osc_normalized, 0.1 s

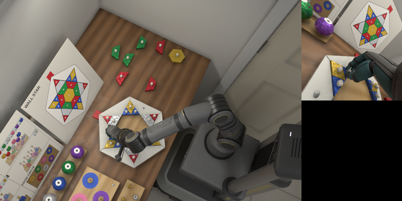R 494 217 38, 0 -2 -100, 95 -33 1, 4, tips 13 30 104, 20 46 105, 5 47 105. Base. Camera 324 559 1461, 7 -37 -93, -90 -43 11

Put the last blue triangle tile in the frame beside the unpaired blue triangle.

[0.000, 0.000, 0.000, 0.000, 0.000, 0.000, 0.77, 0.001, -0.007, 0.001, 0.001, 0.006, 0.001, 0.000, 0.008, 0.001, 0.000, 0.000, 0.000]
